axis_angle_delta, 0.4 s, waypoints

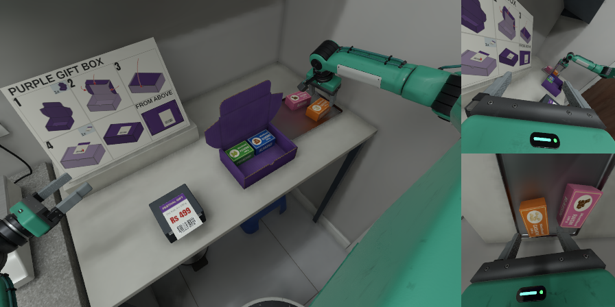R 502 -712 983, -1 -31 -95, 100 -1 -1, 77. L 657 113 1124, 25 -97 -7, -89 -26 38, 110. Base. Camera 170 35 1616, 47 -39 -79, -68 -73 -4

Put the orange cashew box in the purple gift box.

right position: -0.1 0.0 -4.1; rotation: -0.17 -0.50 -0.85 0.6; gripper: 6.8
left position: 0.0 0.0 0.0; rotation: -0.78 -0.55 0.31 0.1
base: 0.0 0.0 0.0
